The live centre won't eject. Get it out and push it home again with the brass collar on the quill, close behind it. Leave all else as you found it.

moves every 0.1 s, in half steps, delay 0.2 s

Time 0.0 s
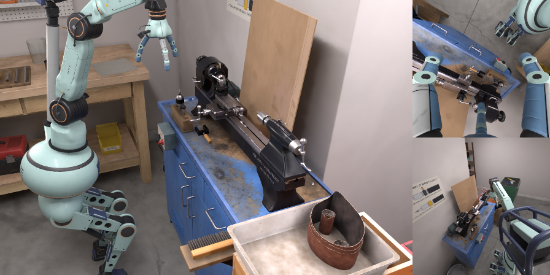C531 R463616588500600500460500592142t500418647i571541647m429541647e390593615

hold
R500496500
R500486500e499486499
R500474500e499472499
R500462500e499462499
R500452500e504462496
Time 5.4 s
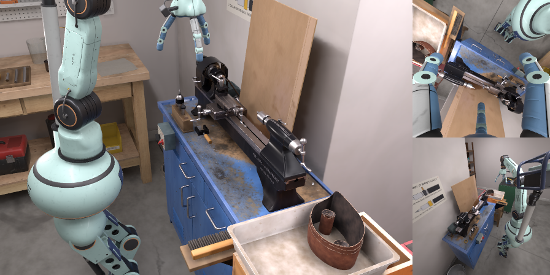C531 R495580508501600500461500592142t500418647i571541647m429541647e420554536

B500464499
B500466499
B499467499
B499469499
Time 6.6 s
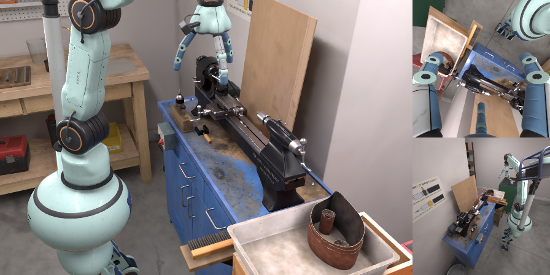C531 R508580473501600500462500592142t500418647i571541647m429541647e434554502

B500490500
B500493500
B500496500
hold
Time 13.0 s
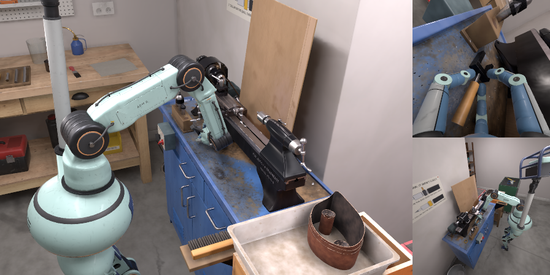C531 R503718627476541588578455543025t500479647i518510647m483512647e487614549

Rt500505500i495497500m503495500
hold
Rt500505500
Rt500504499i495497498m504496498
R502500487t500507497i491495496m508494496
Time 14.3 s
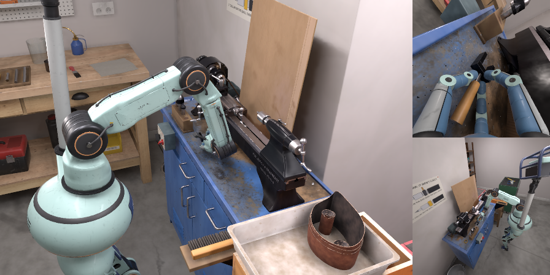C531 R507718609476540588578454542015t500484647i513507646m486508647e492612537

R515500440m500498499
R515500440
R516500438
R516500438
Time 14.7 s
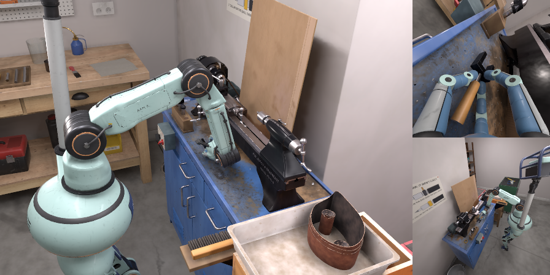C531 R511718596477540589579454541015t500484647i513507646m486508647e495611529

R515502440m501498499
R514502441t500502499
R513500444500502500500
R512500457t500494499i506504500m494501499
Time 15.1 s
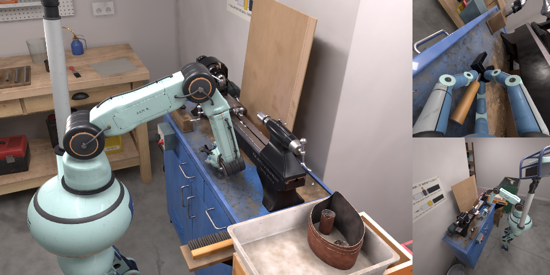C531 R514718583477540589579454541015t500484647i513507647m487508647e498611520

Rt500492499m492502499
R502500496t500492500m492502500
Rt500497501m492502501
Rt500500501m492502502
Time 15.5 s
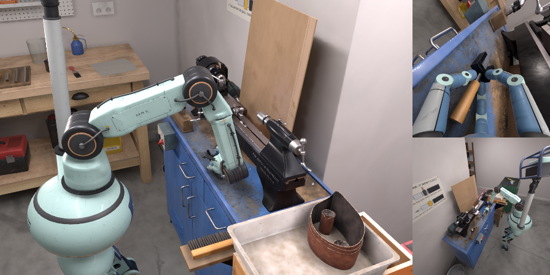C531 R516718575478540589579454540024t500479646i517510646m485509645e498611516

Rt500499500i499499499m495501501
Rt500503499i495497498m502497500
Rt500507497i491495496m507495497
Rt500508497i490494495m509494496
R502494496t500498501i505503502m496502502
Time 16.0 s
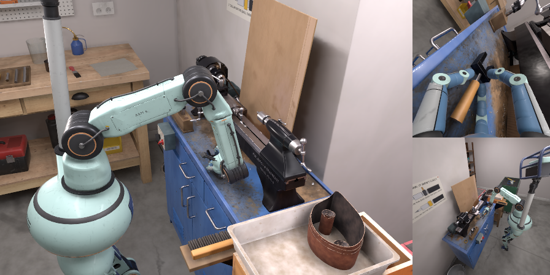C531 R516718575478540589579454541024t500478646i516509645m484511645e498611516

R503480483m492503504
R505464479497492491500t500490503i512507504m486506504
R503450483492478477500t500494501m493504501
R499448490486464464500m497502499
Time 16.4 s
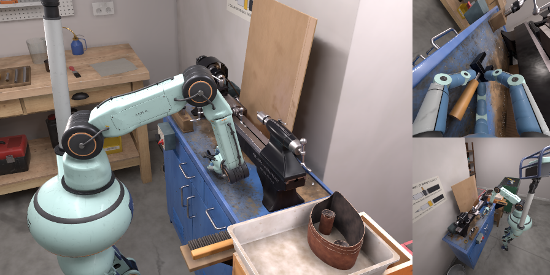C531 R516715573478541589578454541026t500478646i517510646m482511647e497607514

R493454495483456456500
R493464498482450451500
R492478500481450453500
R494488500481448453500
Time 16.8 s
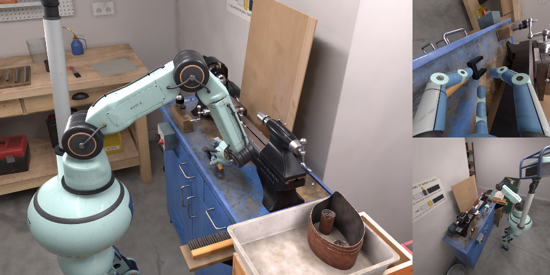C531 R516705571469557576549441564037t500473647i523513647m477513646e489593517

R494496500482448454500
R496500501485446454500
R497504503486442456500
R500506503485440457500
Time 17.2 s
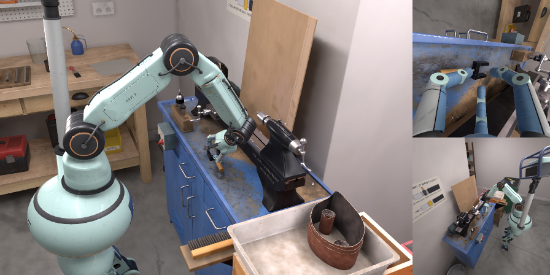C531 R514704570467577554498442581037t500473647i523513647m477513646e482585522

R500506503485438457500
R500506503486436458500
R500506503487432463500
R500506503487430466500
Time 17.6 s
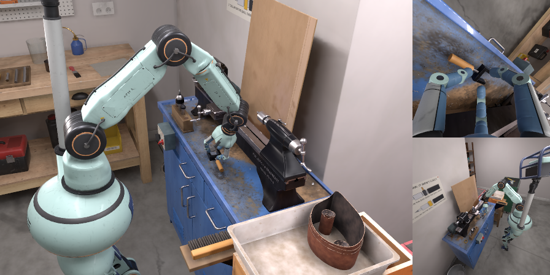C531 R514705570475591532445459573037t500473647i523513647m477513646e476581528

R497508503488430467500
R498508504487426468500
R500508506486426470500
R500512506488426473500
